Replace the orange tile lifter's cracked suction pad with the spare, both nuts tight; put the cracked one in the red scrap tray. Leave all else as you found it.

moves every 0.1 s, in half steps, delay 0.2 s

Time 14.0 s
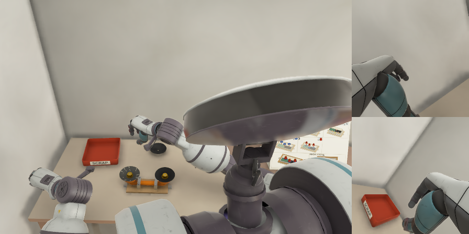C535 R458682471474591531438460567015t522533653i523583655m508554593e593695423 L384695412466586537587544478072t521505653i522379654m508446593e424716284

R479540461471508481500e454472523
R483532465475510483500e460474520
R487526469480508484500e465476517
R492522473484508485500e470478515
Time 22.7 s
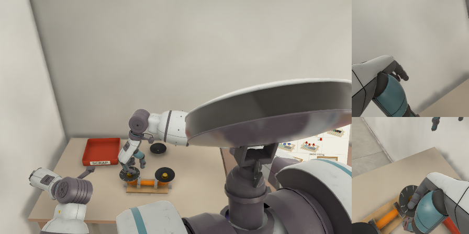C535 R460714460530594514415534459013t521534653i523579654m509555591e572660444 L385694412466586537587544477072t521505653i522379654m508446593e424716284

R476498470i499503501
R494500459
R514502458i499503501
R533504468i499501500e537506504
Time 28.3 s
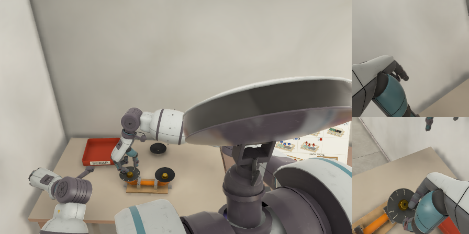C535 R453713458531594514415534460015t521534653i523583655m509555593e568660443 L384695412466586537587544478072t521505653i522379654m508446593e424716284

R541502491
R542502514i500497499
R530502533
R513502548i499495499e507486507
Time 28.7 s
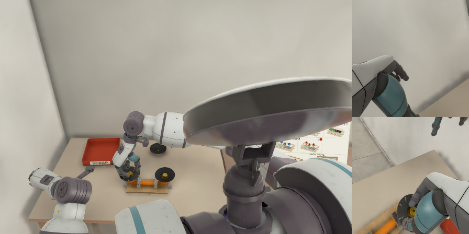C535 R458713453530594515415534460016t521534653i523587656m509555593e575661443 L384695412466586537587544478072t521505653i522379654m508446593e424716284

R488502549
R470502532
R462502509i499501500
R464500489i499502500
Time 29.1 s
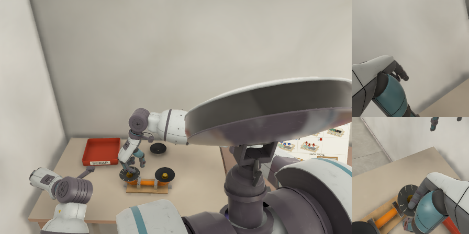C535 R459713461531594514415534460013t521534653i523580654m509555593e572659444 L385695412466586537587544477072t521505653i522379654m508446593e424716284

R476498470i499502500
R491500462
R500500473i499501500
R502502489
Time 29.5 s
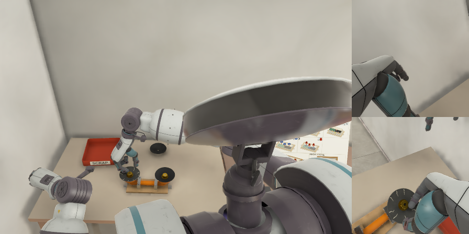C535 R453713458531594514415534460015t521534653i523583655m509555593e568660443 L384695412466586537587544478072t521505653i522379654m508446593e424716284

hold
hold
Ri499499500
R504502498
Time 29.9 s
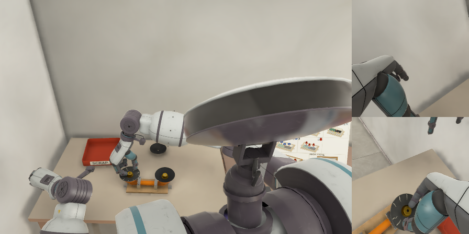C535 R453713455531594515415534460015t521534653i523584655m509555593e568660443 L384695412466586537587544478072t521505653i522379654m508446593e424716284

R515504489i499498500
R529506483i500498500
R541506494i500497500
R542504514
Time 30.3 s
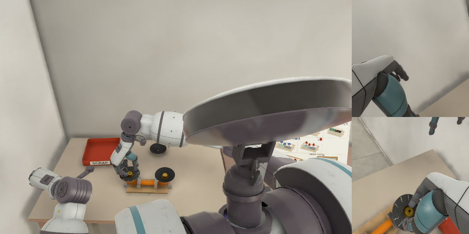C535 R455714453530594515415534460016t521534653i522585655m509555593e571661443 L384695412466586537587544478072t521505653i522379654m508446593e424716284

R528504534i500495499
R510502545
R486502544e482484505
R469502531i498503501e466484501
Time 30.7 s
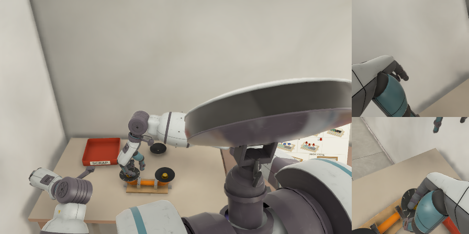C535 R461714458530594515415534460012t521534653i523578654m509555593e576661444 L385694412466586537587544477072t521505653i522379654m508446593e424716284

R461500507i498505501
R463500487i498506501
R476500470
R493500461i498504500
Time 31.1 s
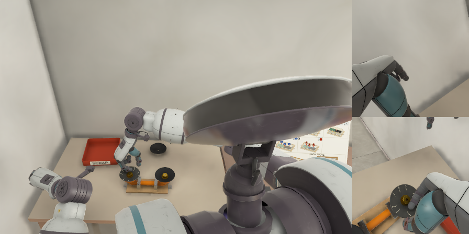C535 R454714461531594514415534460013t521534653i523580655m509555593e568659443 L384695412466586537587544478072t521505653i522379654m508446593e424716284

R514502461i499502500
R530502470
R538500491
R539500511i500495499
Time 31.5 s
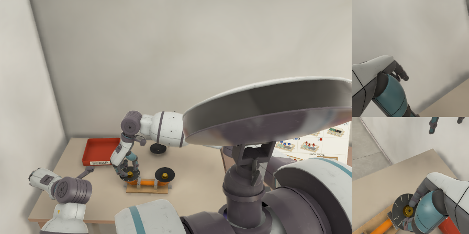C535 R455714453530594515415534460017t521534653i522588656m509555593e571661443 L384695412466586537587544478072t521505653i522379654m508446593e424716284

R531504531i500491499
R517506546i501485498
R499508551i500479497
R485508549i501472496
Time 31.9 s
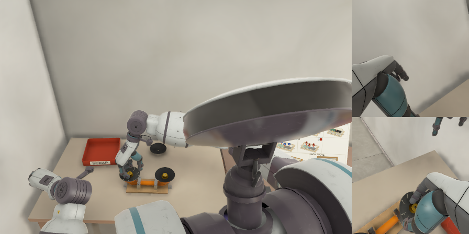C535 R459713455529595514415532458024t521534653i522602656m509555593e575661443 L384695411466586537587544478072t521505653i522379654m508446593e424716284

R479508535i501467495
R478506507i504467494e472488501
R482498472i502479495
R493494458i500493498
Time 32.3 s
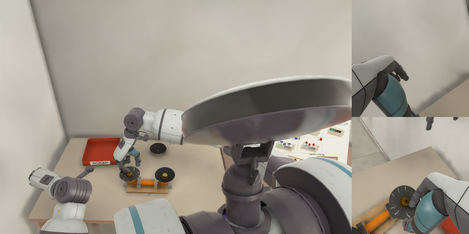C535 R454715461530594514415533460010t521534653i524573652m509555593e569660443 L384695413466587537587544477072t521505653i522379654m508446593e424716284

R510498457i498509503
R527500473i497515504
R538500494i497515504
R539504511i498513503
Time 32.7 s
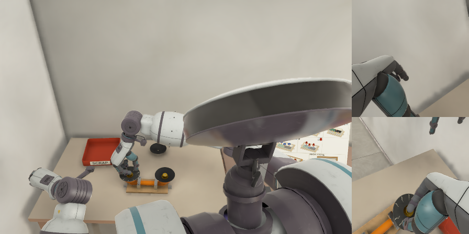C535 R455713453531594515415534460009t521534653i524572652m509555593e571660443 L384695412466586537587544478072t521505653i522379654m508446593e424716284

R528508529i498511502
R512510541i498509501
R489506542i498509501
R470504532
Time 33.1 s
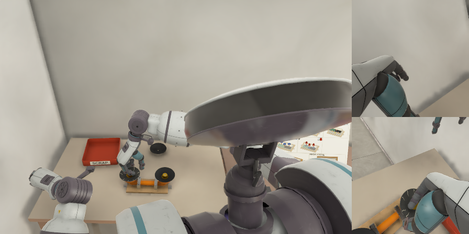C535 R461713457530594515415533460013t521534653i523580654m509555593e576660444 L385695412466586537587544478072t521505653i522379654m508446593e424716284

R459504512i498509501
R460502490i498510502
R473502470
R493500461e500500500
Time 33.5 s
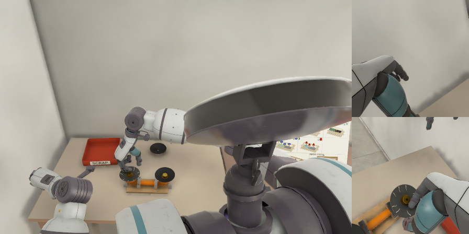C535 R454713461531594514415534460017t521534653i522586655m509555593e569660443 L384695412466586537587544478072t521505653i522379654m508446593e424716284

R514500464i500495499
R529498475i501493499
R537502493
R536502511i501493499
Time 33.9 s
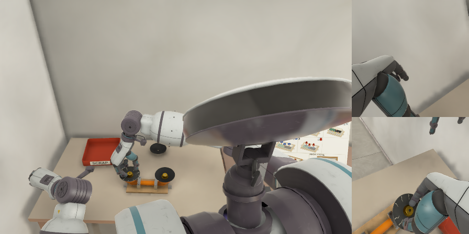C535 R456713453531594515415534460018t521534653i522589656m509555593e571660443 L384695412466586537587544478072t521505653i522379654m508446593e424716284

R525500531i500493498
R509500546i500494498
R486500547
R469502531i499501500
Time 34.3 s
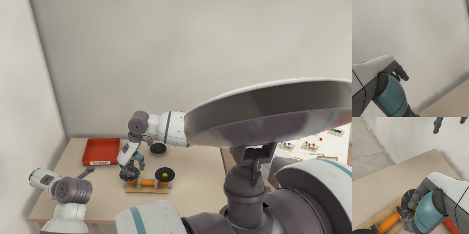C535 R461713458530594515415534460013t521533653i523580654m509555593e576660444 L385694412466586537587544478072t521505653i522379654m508446593e424716284

R462500509i499503501
R464500489
R478500471i499503501
R491500462
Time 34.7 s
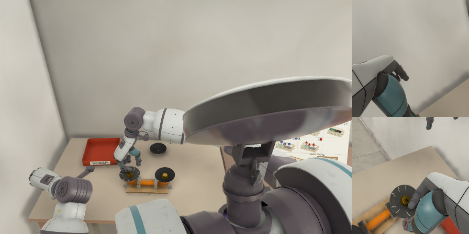C535 R454713461531594514415534460014t521534653i523581654m509555593e568659443 L384695412466586537587544478072t521505653i522379654m508446593e424716284

R500502473
hold
hold
Ri500499500
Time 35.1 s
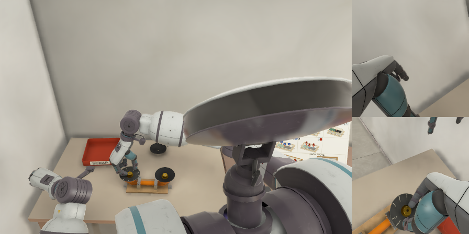C535 R453713455531594515415534460015t521534653i523584655m509555593e568660443 L384695412466586537587544478072t521505653i522379654m508446593e424716284

R500504500499500501500
R499508499493500513500e521512498
R497514497488500525500i500499500
R501512499486500533500i500499500
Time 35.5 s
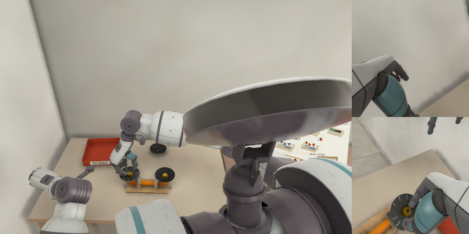C535 R452714455527595513414530459015t521534653i523583655m509555593e569661443 L384695412466586537587544478072t521505653i522379654m508446593e424716284

R504510501484500535500
R507506504486500530500
R504504501490500523500
R503504500493500513500
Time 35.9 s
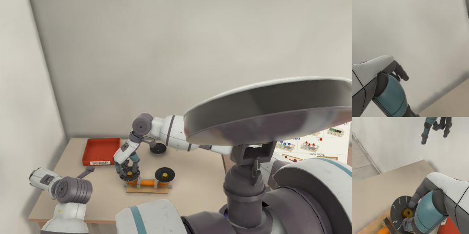C535 R452716455505600503410506457015t521534653i523583655m509555593e580670440 L384695412466586537587544477072t521505653i522379654m508446593e424716284

R500502500
hold
hold
R500500500500504500500
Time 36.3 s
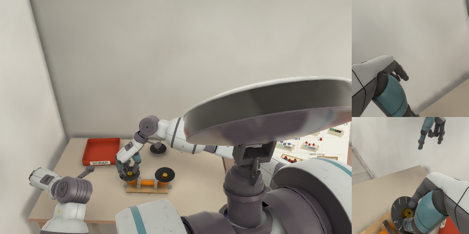C535 R452717455500600500410500457014t521534653i523582655m509555593e582673438 L384695412466586537587544478072t521505653i522379654m508446593e424716284

R500500500500508500500
R500500500500518500500
R500500500500530500500
R501502499500548500500
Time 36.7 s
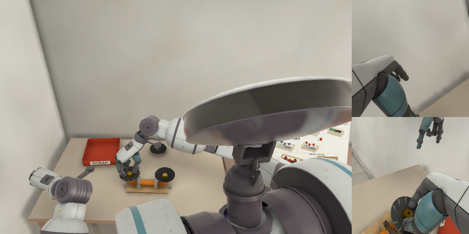C535 R452716455500600500407500463014t521534653i523582655m509555593e584673438 L384695412466586537587544478072t521505653i522379654m508446593e424716284

R501502499503562500500
R501500499503574500500e526548472
R501500499501584501500
R501502499500590500500
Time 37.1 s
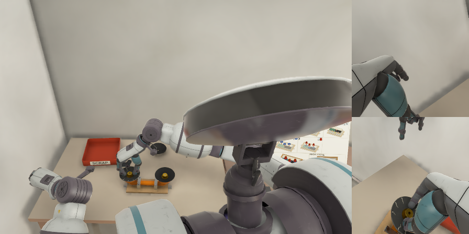C535 R452716455500600500400500504014t521534653i523582655m509555593e590678435 L384695412466586537587544477072t521505653i522379654m508446593e424716284

R501498501503594500500
R500500500504598498500
R500502500504600498500
R499498499504592498500e429536465
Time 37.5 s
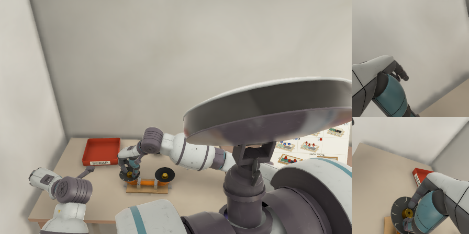C535 R453717455499600499424500565014t521534653i523582655m509555593e587689428 L384695412466586537587544477072t521505653i522379654m508446593e424716284

R500500497503580497500e434516480
R500500500503562497500
R501502501503542497500
R500502500500526497500
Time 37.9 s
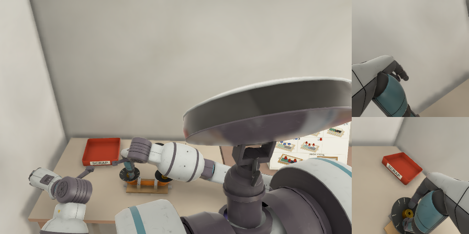C535 R453716455498600500471500596014t521534653i523582655m509555593e574694423 L384695412466586537587544478072t521505653i522379654m508446593e424716284

Ri500501500
hold
hold
R503504500501496499500t500501500i500498500
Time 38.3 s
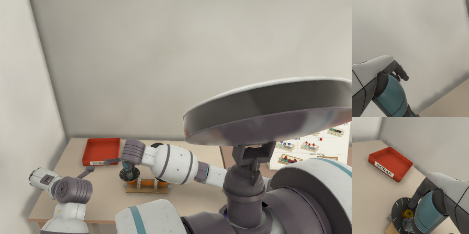C535 R453717455499600500483500598014t521534653i523582655m509555593e570695421 L384695412466586537587544478072t521505653i522379654m508446593e424716284

R504506498501492499500t500505500i500495500
R503506500500482500500
R500502500499470501500t500504500i500495500e533488514
R500502500499454501500t500501499i500497499
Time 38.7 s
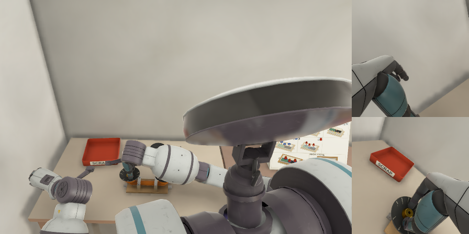C535 R454717455500600500476500597010t521536653i523579655m509555593e573695422 L384695412466586537587544478072t521505653i522379654m508446593e424716284

R500502500500438500500t501505498i501494498m500500498
R499504499499420499500m500499496
R497502497497406500500t501506499e567456537
R499502499496400502500i501495499m500500496
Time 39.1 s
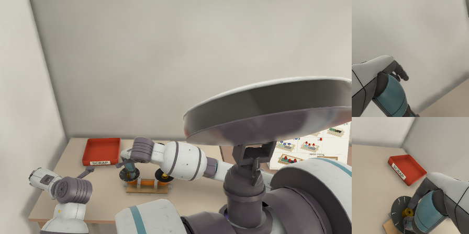C535 R453717455501600501439500579008t521537653i523578655m509555591e583690427 L384695412466586537587544477072t521505653i522379654m508446593e424716284

R499502499496402502500i501494499m500500496
R499502499496406502500
R497502500496410502500
R497502500496412502500
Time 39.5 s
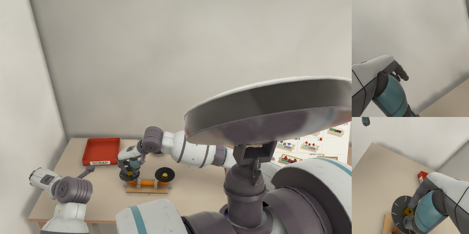C535 R453717455501600502403500522008t521538653i523578655m509554586e591680434 L384695412466586537587544478072t521505653i522379654m508446593e424716284

R499500499496414502500
R499500499496418502500
R497500500497430500500
R497500500497446500500
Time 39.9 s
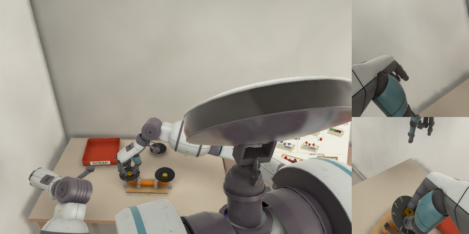C535 R453717455499600501407500463007t521538653i524578655m509554586e585673438 L384695412466586537587544478072t521505653i522379654m508446593e424716284

R499500501499460499500
R500500500499474499500
hold
Rt501506499i501493498m500501499
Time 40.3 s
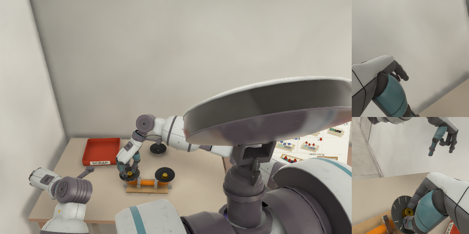C535 R452717455499600500423499436007t521538653i524577655m509554586e576671439 L384695412466586537587544478072t521505653i522379654m508446593e424716284

R500500500
Rt501508498i501492498m500501497
Rt501505499i501496499m500500499
R500498500500502500500t500501500i500499500m500499501
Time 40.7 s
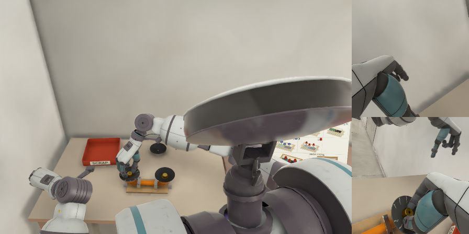C535 R452717455499600500424499435008t521538653i524577655m509555583e576671439 L384695412466586537587544478072t521505653i522379654m508446593e424716284

R501498499500510500500t500499500i500501500
R501500499500522500500t500499500m500500501
R501500499500536500500t500499500i500501500
R501500499500550500500t500499500i499502500
R503500500501564499500t500497500i499504500
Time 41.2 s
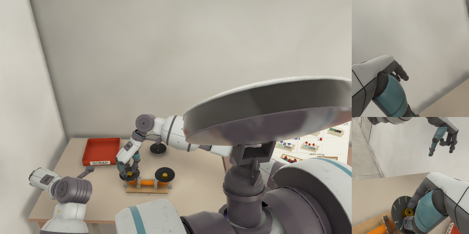C535 R452717455500600500417500444010t521536653i524578655m509554585e580672439 L384695412466586537587544477072t521505653i522379654m508446593e424716284

R501500499503574500500e549528485
R501500499501582501500t500499500m500500501
R501502499501586501500m500500502
R501500501501586501500t501500500m500500502
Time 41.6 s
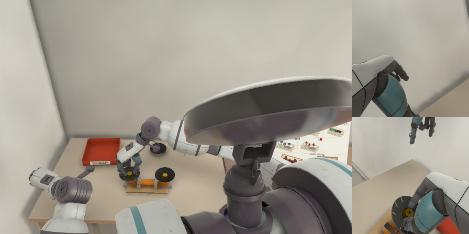C535 R453717455501600500401501487014t521534653i523581655m509555585e589677436 L384695412466586537587544477072t521505653i522379654m508446593e424716284

R500500500501588501500
R500500500503594500500m500500502
R501500499504596498500m500500503
R500500500504594498500
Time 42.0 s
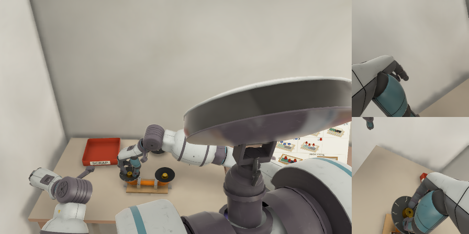C535 R453717455500600499412500548014t521534653i523582655m509555587e589685431 L384695412466586537587544477072t521505653i522379654m508446593e424716284

R500500500504584498500t500499500m499500503
R501500499503570497500i500501500m499500503e438522476
R503500500503554497500
R501500501503538497500
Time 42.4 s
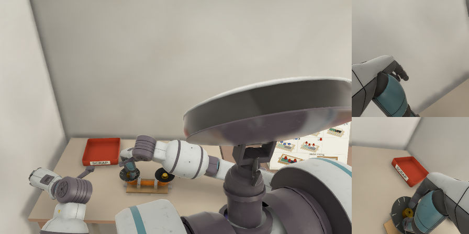C535 R453717455498600499457500590014t521534653i523582655m509554590e577693424 L384695412466586537587544478072t521505653i522379654m508446593e424716284

R500502500503526497500m500500501
hold
hold
hold
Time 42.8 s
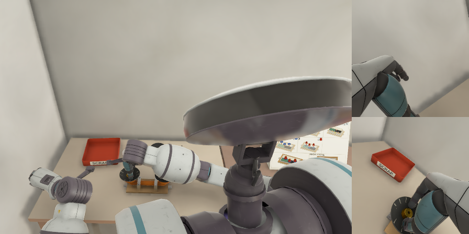C535 R454717455499600500481500598015t521533653i523583655m508554592e572695422 L384695412466586537587544478072t521505653i522379654m508446593e424716284

R500504500499496499500t500503500i500497500
R500506500500492500500t500505500i500495500
R499504501500482500500
R497502500500470500500t500501500i501495500
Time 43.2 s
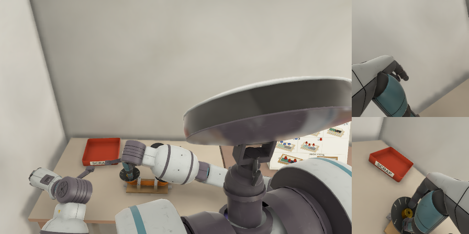C535 R454717455500600500480500598013t521535653i523581655m508554593e572695422 L384695412466586537587544478072t521505653i522379654m508446593e424716284

R500502500499454501500t500502499i500497499e545482522
R500502500499438501500t501506498i501495498m500500497
R500502500497420500500m500499496
R499502499497406500500t501506499i501495499
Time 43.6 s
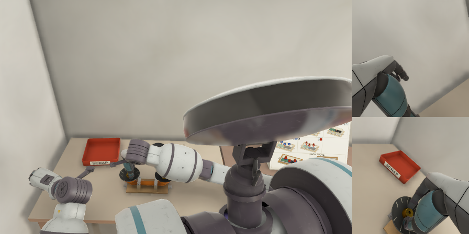C535 R453717455500600501456499590010t521536653i523578655m508554593e580691426 L384695412466586537587544477072t521505653i522379654m508446593e424716284

R499502499496402502500m500500496
R499502499496404502500e538448535
R499502499496408502500i501494499m500501497
R499502499496410502500
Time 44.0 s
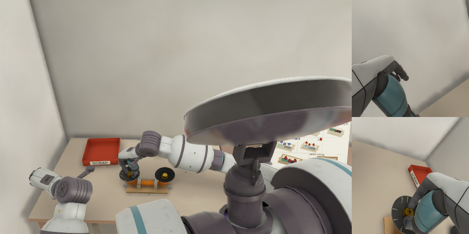C535 R453717455501600501411500545008t521538653i524578655m508554587e590682433 L384695412466586537587544477072t521505653i522379654m508446593e424716284

R499502499496412502500
R499500499496412502500
R496500499496418502500
R497500500497432500500
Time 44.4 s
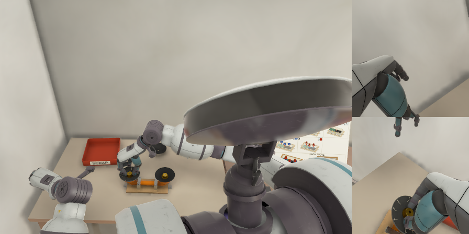C535 R453717455500600501402500483008t521538653i524578655m508555585e587674438 L384695412466586537587544478072t521505653i522379654m508446593e424716284

R499500499499448499500
R500498500499462499500
R500500500499474499500
Rt502507498i500494498m500500499
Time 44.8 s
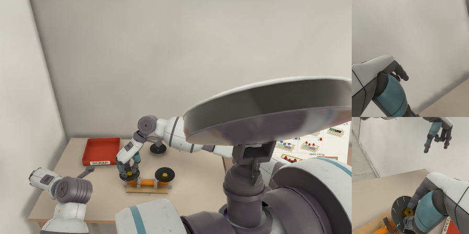C535 R452717455499600500419499441008t521537653i524577655m508555585e578671439 L384695412466586537587544478072t521505653i522379654m508446593e424716284

Rt502508498i500493498m500500498
R500500500t502509498i501492498m500500497
Rt502510498i501491498m500500497
R500500500500502500500t501506499i501495499m500500499
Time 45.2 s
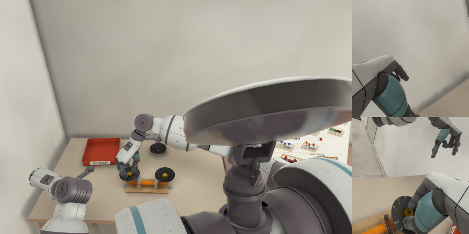C535 R452717455499600500424499435008t521538653i524577655m508555584e576671439 L384695412466586537587544478072t521505653i522379654m508446593e424716284

R501498499500504500500t500501500i500499500m500500502
R501498499500512500500t500499500i500501500
R501500499500522500500
R500500500500536500500t500499500i500501500
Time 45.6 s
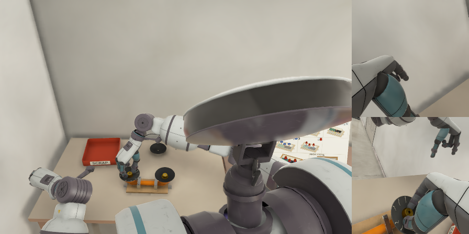C535 R452717455500600500423500436009t521537653i523578655m508555583e577671439 L384695412466586537587544478072t521505653i522379654m508446593e424716284

R501500499500552500500i500501500
R503500500503566500500t500498499i499503499
R501500499503576500500e552528485
R501500499501582501500
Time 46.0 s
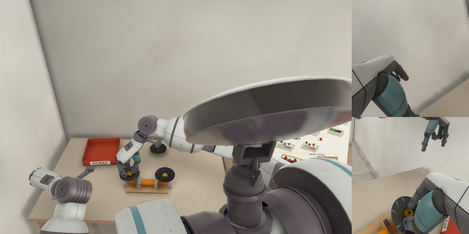C535 R452717455500600499407500462011t521535653i524579655m508555584e585674438 L384695412466586537587544477072t521505653i522379654m508446593e424716284

R500500500501586501500t501499501i500502501m500500503
R501498501501588501500
R500500500503590500500
R500502500503594500500m500500503
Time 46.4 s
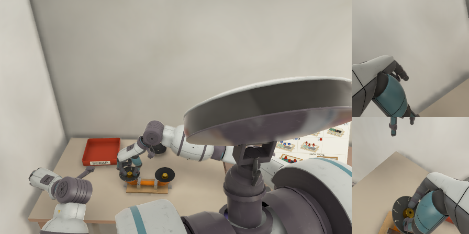C535 R453717455500600499402500520014t521534653i523582655m509555586e591680434 L384695412466586537587544477072t521505653i522379654m508446593e424716284

R500500500503596500500
R501500501504594498500t500499500m500500503
R500498500504584498500m500500502
R499500499504568498500m500500502e438522476
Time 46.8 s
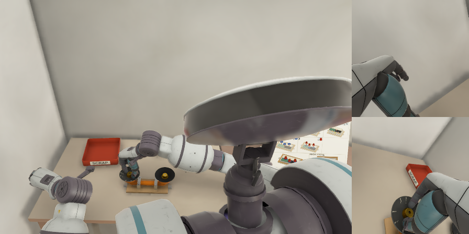C535 R453717455499600498435501576014t522534653i523582655m509554589e583690427 L384695412466586537587544478072t521505653i522379654m508446593e424716284

R500500500503552497500m500500502
R501500501503538497500
R500500500501524499500
R500500500501512499500
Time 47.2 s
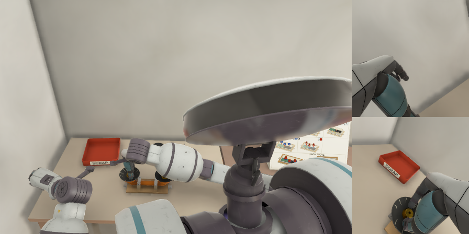C535 R453717455499600499474500597015t521533653i523582655m509554592e573694422 L384695412466586537587544478072t521505653i522379654m508446593e424716284

R500500500
hold
hold
R500502500501496499500t500504500i500495500m500500501
